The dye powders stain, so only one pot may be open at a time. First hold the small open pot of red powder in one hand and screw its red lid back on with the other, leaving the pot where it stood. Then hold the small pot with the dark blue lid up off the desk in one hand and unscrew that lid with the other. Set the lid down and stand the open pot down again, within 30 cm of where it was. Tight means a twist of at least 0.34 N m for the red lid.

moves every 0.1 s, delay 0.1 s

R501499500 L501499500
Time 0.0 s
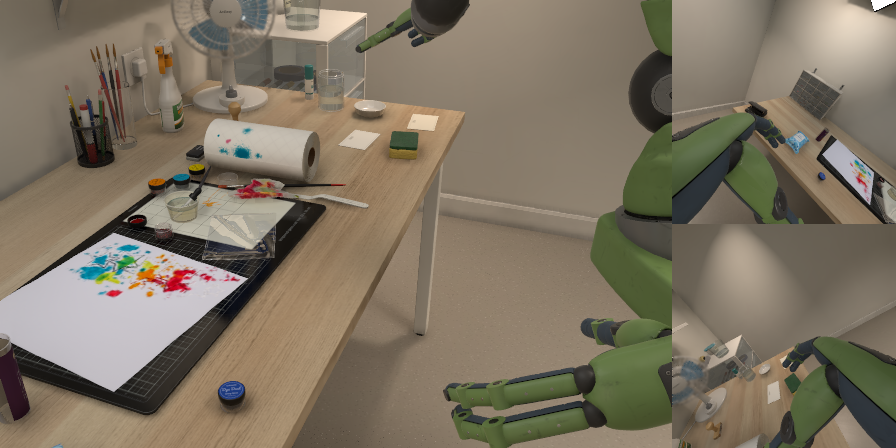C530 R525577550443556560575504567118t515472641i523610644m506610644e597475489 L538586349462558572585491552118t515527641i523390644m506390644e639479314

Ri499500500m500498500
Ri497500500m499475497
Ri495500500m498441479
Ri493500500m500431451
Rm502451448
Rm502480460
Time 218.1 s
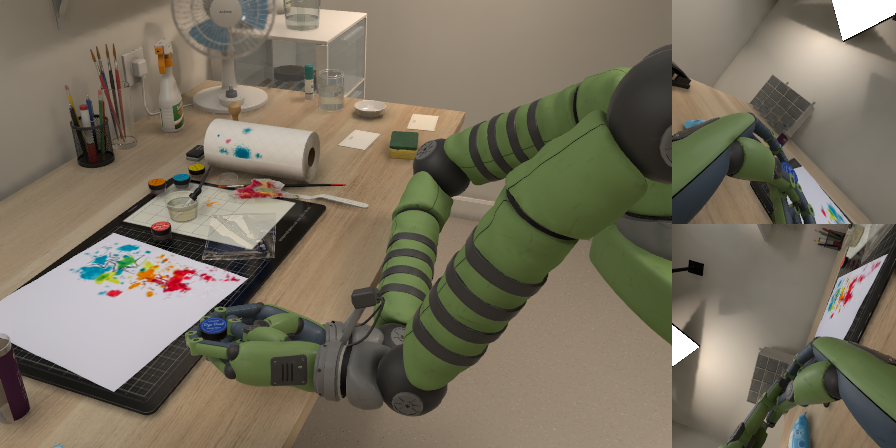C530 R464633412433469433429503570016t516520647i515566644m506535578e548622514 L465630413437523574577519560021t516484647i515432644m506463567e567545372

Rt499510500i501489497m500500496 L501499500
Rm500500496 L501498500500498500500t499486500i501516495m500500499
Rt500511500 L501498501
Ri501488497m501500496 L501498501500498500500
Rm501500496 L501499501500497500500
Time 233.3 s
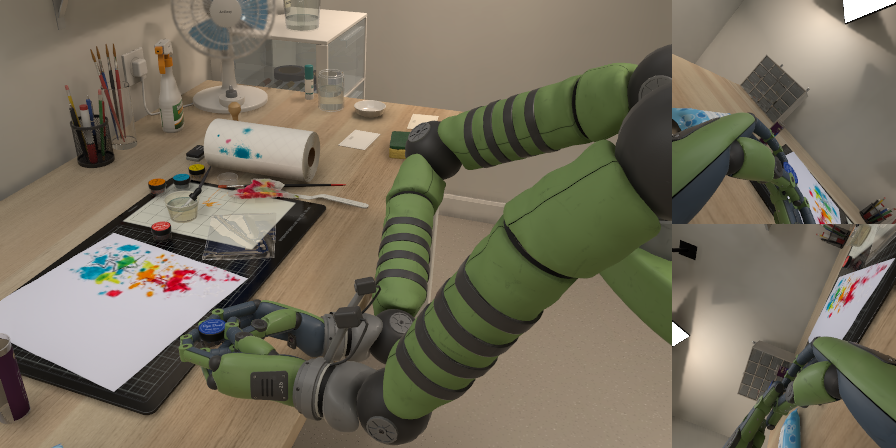C530 R464634412432479430427504569017t516517647i515564644m506535577e545615516 L464630412451520585587510548020t516483647i515432643m507463567e564547360

Lt499490501i501511498m500501500
Rm500500496 Lt500486500i502514496
L501499500i502515496m500500499
L501499500500499500500t499486500i501515496e500501506
Rt500514500m501500496 L501498501500498500500
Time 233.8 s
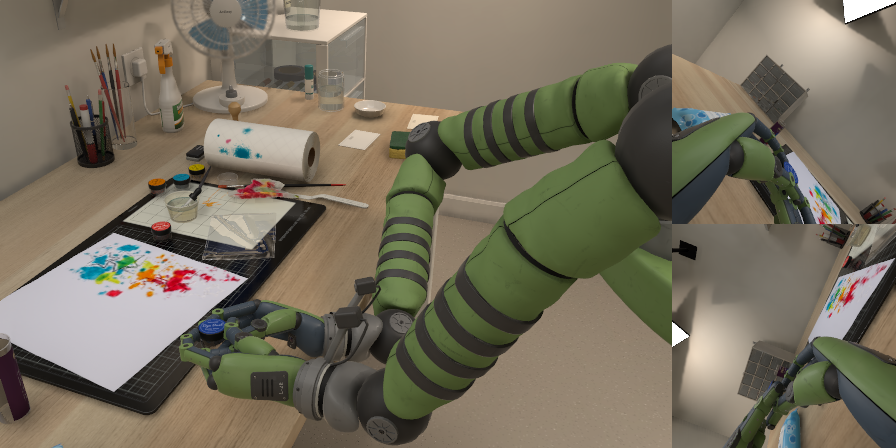C530 R464634412432479430428504569017t516518647i515564644m506536572e545615516 L464630412451520585587510548019t516482647i516433644m506463567e564547360

L501498501500497501500t500486501
L501499501500497501500
Rm500501496 L501499501500497500500
L501499501500496500500
L501498502500496500500
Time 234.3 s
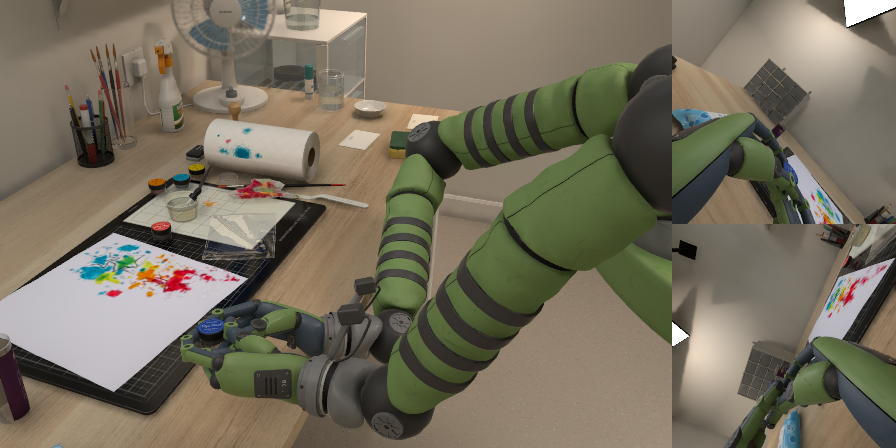C530 R464634412432479430427504569018t516518647i515565644m507537569e545615516 L464630413448520583585510551018t516481647i515433644m506463567e565546362

L501499501500495500500
L501499501500495500500t500483500i502519494
L501499501500495501500t500478500i502522493
L501499502500496501500t500474499i502525491
L501499501500497501500t501471498i503528489
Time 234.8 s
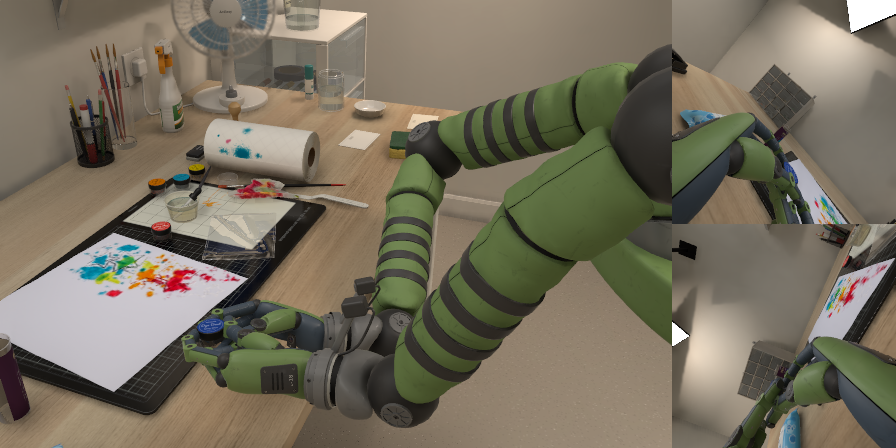C530 R464634412432479430427504569017t516519647i515565644m506537568e545615516 L464630413442520579581511557017t516481648i515433644m506463567e565546365

L501499501500498500500t501468497i504531487
Lt501466497i505533486
hold
L500498500i502533486
R502499499
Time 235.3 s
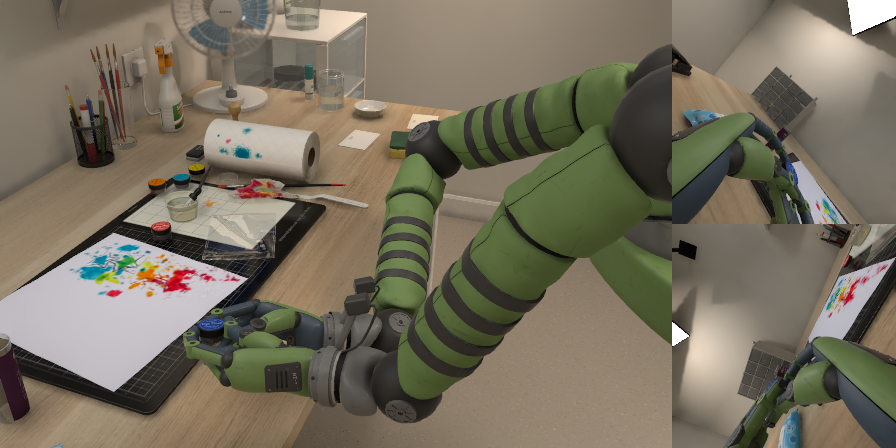C530 R463634412432479430427504569017t516519647i515565645m506537568e545615516 L464630413440520578580511559017t516480647i519433644m506463567e565546366

L500498500500499500500
L501498501500496501500
L501498502500492501500
L502499502499490501500
L502499502499489501500
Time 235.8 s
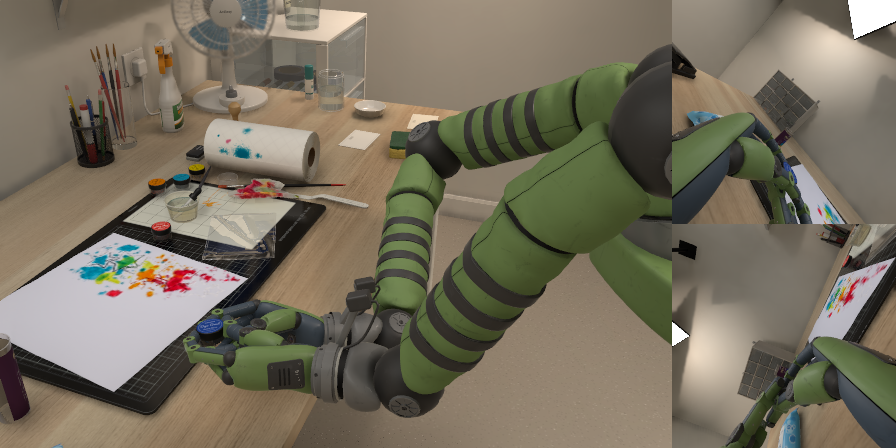C530 R464634412432479430427504569017t517520647i515565645m506537568e545615516 L464630413436519575577511563017t516480647i513433643m506463567e565546367

L502499501500492500500
L502499501500495500500
hold
hold
hold
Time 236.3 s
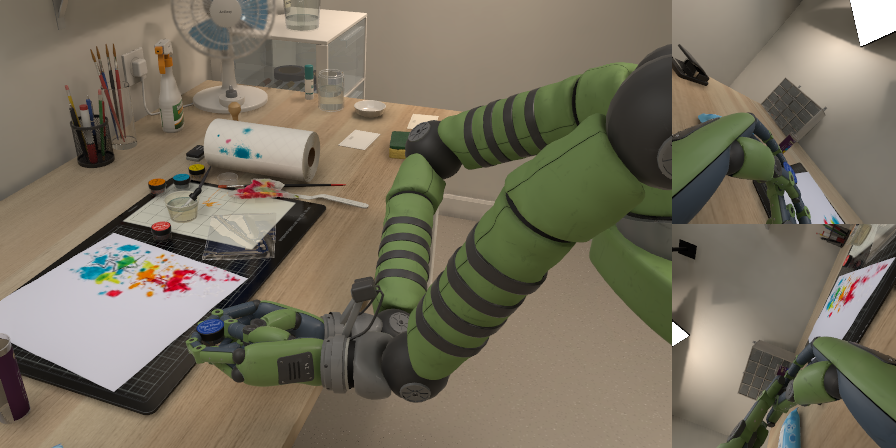C530 R464634412432479429427504568017t517520647i515565645m506537568e545615516 L464630413430520569571512569016t516480647i513433644m506463567e566545370

L501498501500496501500
L501499502500492501500
L502499503500489501500
Rt498511500m501499498 L502499503500488500500
L502499502500491500500
hold
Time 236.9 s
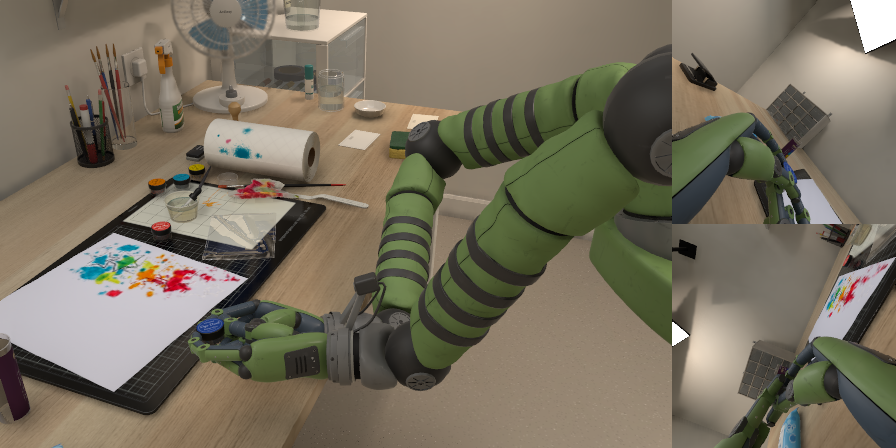C530 R464634412433479429427504568016t517520647i515566645m506538568e545615516 L464630414425519563566512575016t516479647i513433644m506463567e567546374

hold
hold
L501499501500495501500t500468497i506534486
L502499502500491501500
L502499503500488501500e503507517
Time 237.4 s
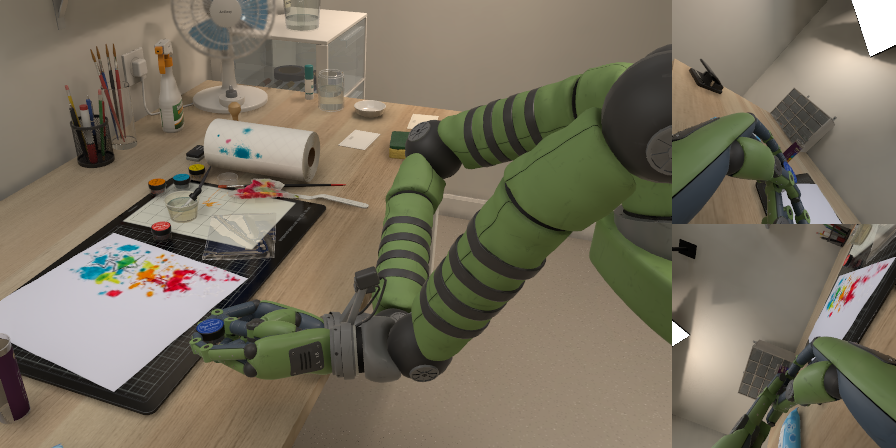C530 R464634412433479429427504568016t517520647i515566645m507537568e545615516 L464630414421519558561512579016t516479647i514432644m506463567e567546375

L502498502500488501500
L501498501500491501500
hold
Lt503468498
hold
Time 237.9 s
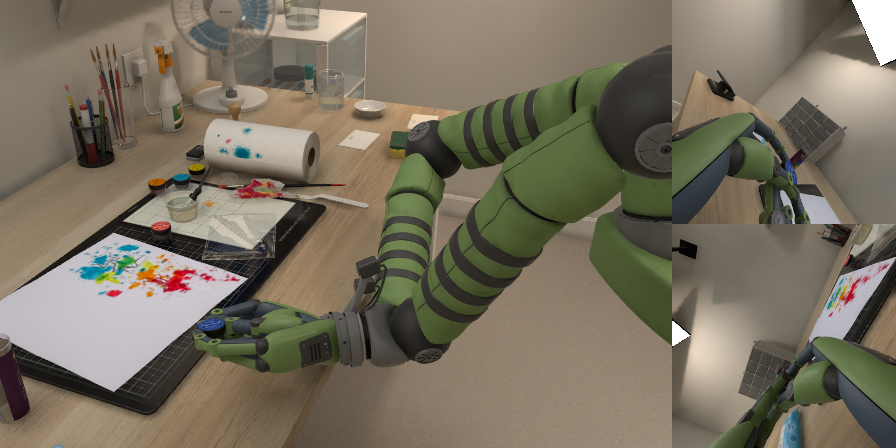C530 R464634412433478429427504568016t517520647i515566645m507537568e545615516 L464630414414519547550513586016t514479647i518432645m506463567e568548380

Lt504468498
hold
Lt505468497
hold
hold
